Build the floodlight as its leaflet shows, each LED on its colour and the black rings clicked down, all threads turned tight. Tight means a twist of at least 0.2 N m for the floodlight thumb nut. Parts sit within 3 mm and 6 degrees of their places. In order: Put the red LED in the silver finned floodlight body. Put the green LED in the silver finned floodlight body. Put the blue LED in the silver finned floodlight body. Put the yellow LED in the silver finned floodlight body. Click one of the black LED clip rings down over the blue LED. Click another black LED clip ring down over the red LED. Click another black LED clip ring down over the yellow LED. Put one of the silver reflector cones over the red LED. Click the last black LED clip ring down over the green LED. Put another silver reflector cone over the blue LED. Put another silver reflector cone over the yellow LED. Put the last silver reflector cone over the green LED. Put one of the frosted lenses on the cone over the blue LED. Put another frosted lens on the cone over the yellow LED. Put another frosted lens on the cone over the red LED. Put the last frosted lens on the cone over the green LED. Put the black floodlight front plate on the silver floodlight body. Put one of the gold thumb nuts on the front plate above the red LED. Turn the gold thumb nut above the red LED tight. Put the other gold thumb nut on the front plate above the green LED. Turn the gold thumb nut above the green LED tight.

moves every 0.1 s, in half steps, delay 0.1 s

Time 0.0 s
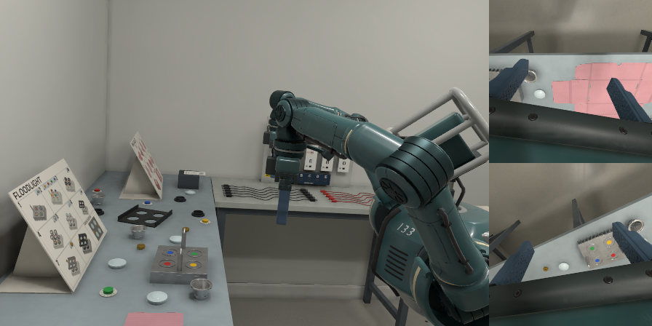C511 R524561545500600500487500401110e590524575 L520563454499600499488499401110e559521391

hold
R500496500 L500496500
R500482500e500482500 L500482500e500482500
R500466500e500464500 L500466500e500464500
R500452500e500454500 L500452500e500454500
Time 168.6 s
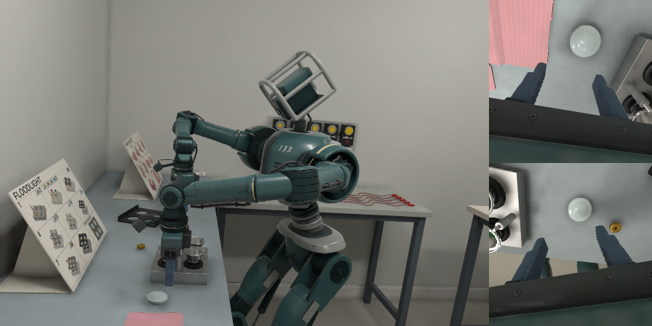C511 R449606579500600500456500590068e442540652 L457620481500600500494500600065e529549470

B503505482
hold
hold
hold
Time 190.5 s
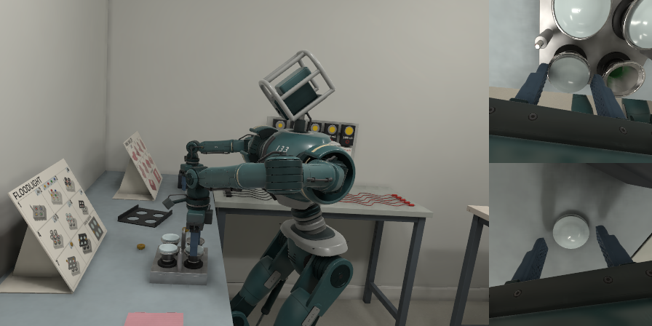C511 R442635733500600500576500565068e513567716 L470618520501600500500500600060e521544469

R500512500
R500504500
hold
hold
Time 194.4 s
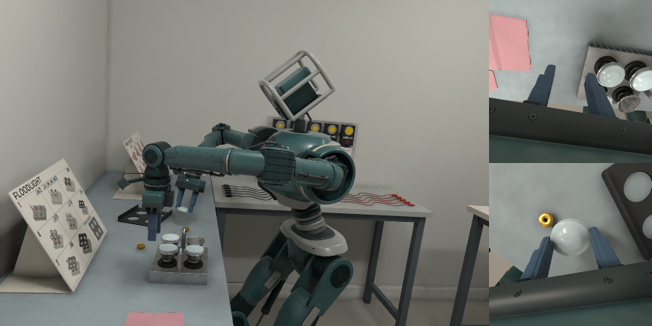C511 R448622616485595473413500549051e476555704 L445599494500600500500500600042e517540474

R524482383498442499500
R526480387503444499500
R533478389508444498500
R539472393517446500500e433458357
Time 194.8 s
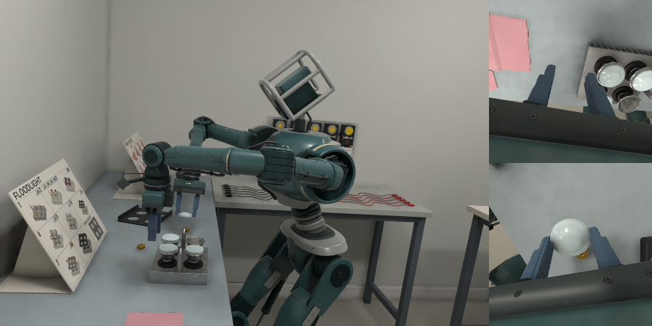C511 R453618591497596471400500510051e456547683 L445599494500600500500500600042e517540474

R545470400523448501500e448454346
R543470399519450504500e467462346
R537472397514450505500e483474355
R532474393513452506500
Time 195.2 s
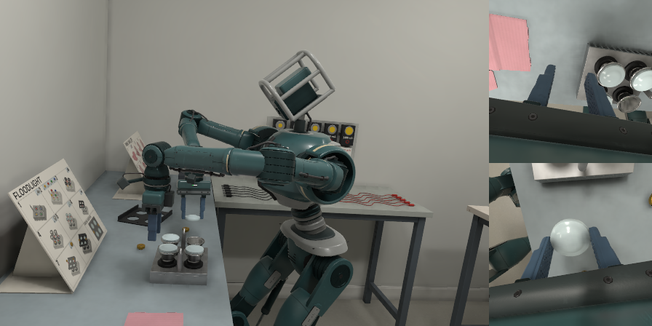C511 R462612570504599485404500472051e444539652 L445599494500600500500500600042e517540474

R529476391513456506500
R521490395513458506500
R512504404512462508500
R505512429508474506500
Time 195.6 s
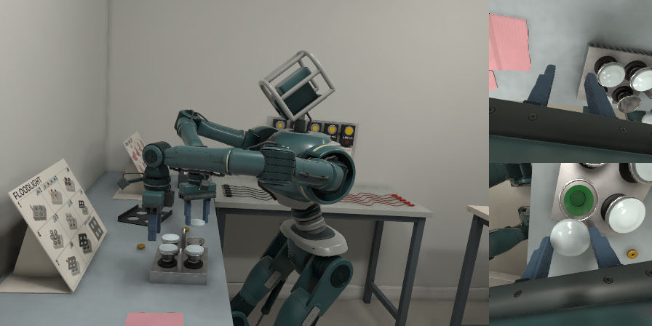C511 R466609548503600497418500443051e446536623 L445599494500600500500500600042e517540474

R499514456504484505500
R496510481
hold
hold
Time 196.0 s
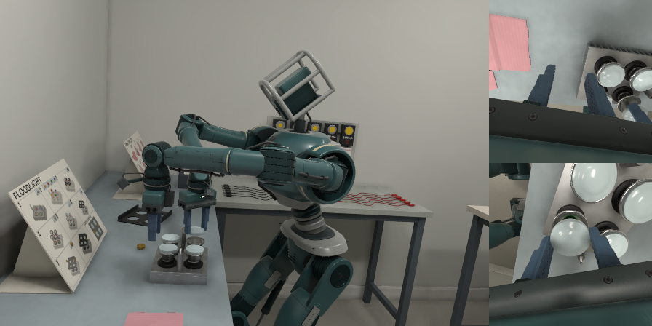C511 R467611539500600500424500435051e449539610 L445599494500600500500500600042e517540474

hold
R501508503
R499518504
R499524504
R499522502
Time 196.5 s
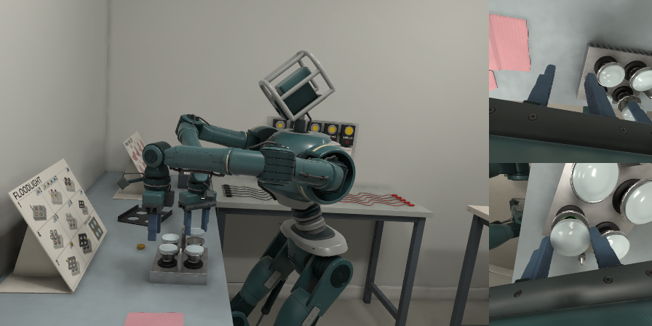C511 R467613540500600500424500435051e449540610 L445599494500600500500500600042e517540474

R502514501
hold
R500500500
hold
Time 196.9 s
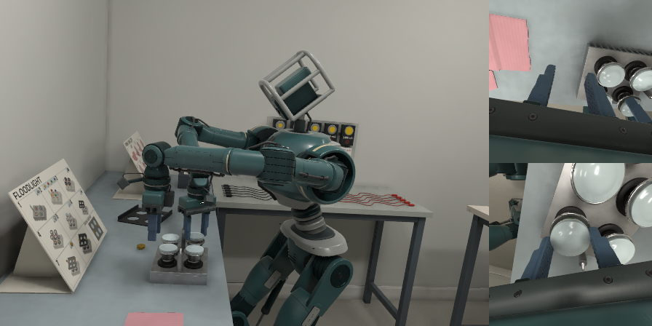C511 R467616540500600500424500435051e448541610 L445599494500600500500500600042e517540474

hold
R501500498
R501502498
hold
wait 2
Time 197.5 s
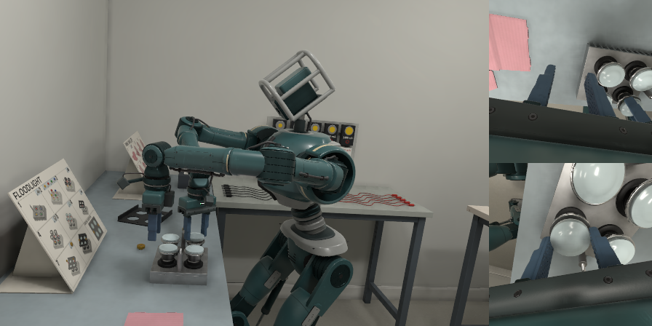C511 R467616540500600500424500435051e448541610 L445599494500600500500500600042e517540474

R500508500
R500514500
hold
R500504500
hold
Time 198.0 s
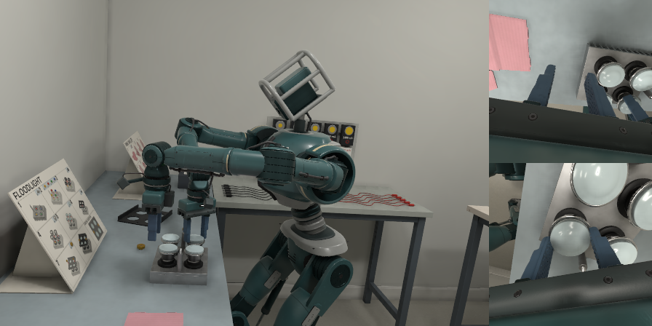C511 R467618540500600500424500435051e448542610 L445599494500600500500500600042e517540474

hold
R500500500500500500510
R500500500500500500509
hold
hold
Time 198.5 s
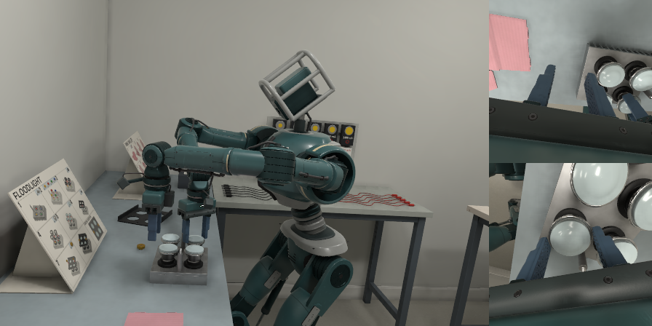C511 R467618540500600500424500435060e448543610 L445599494500600500500500600042e517540474

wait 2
R500486500 L495504511
R498472503500500500460 L491508528
R486462524500506500500 L481516552
R474458548500516500500e489466555 L473524574
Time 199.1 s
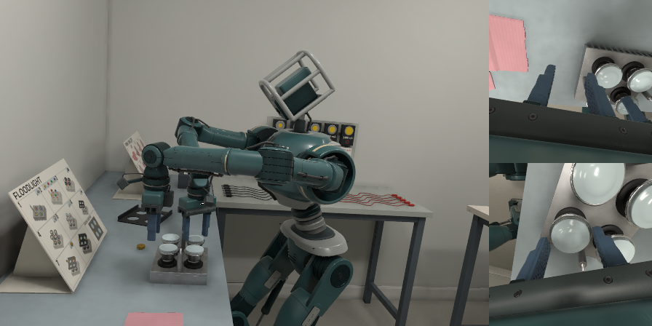C511 R467615540500600500424500435056e448541610 L444600496500600500500500600042e516540475

R463462574500522500500e485466579 L468530589
R455468590500526500500e485472596 L467532598
R452474598501530498500e488480606 L465532600
R452480598501530498500 L465532600
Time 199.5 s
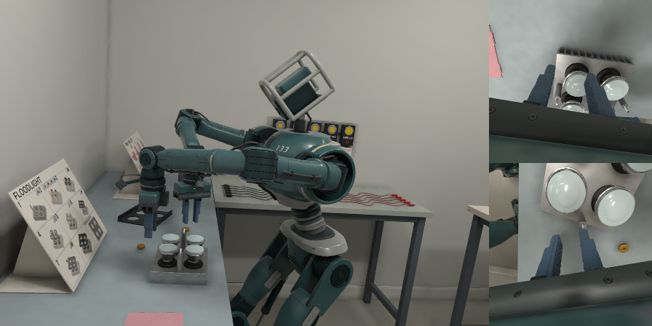C511 R460608554500600499416499447020e445535626 L438606513500600500500500600042e506543484

R454488599500530500500 L465532600
R455494600500530500500 L465534600
R457506601502528501500 L465534600
R459516603503528499500 L467532598
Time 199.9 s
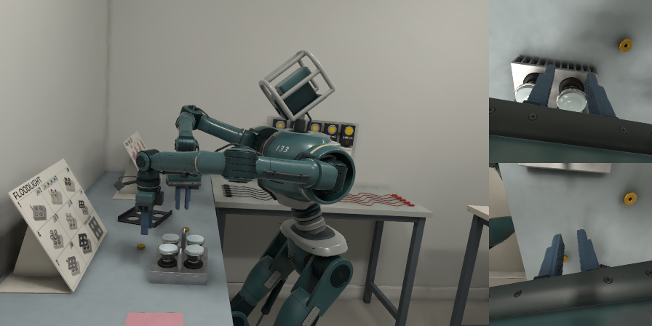C511 R450604575500600499406500466020e445534648 L430612534500600500500500600042e495547498

R460516601502528501500e525512597 L467530594
R459512603500528500500e534510596 L470528586
R457508601500528500500 L479520563
R457510601501530498500 L487512537
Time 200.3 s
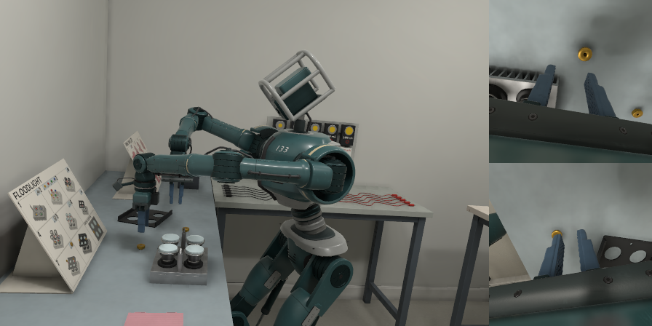C511 R442607596500600499401500486020e450536669 L423619554500600500500500600042e488553517

R457512601503530499500 L493506514
R455512600502528501500 L498502506
R457510594502526501500
R461508585502524501500
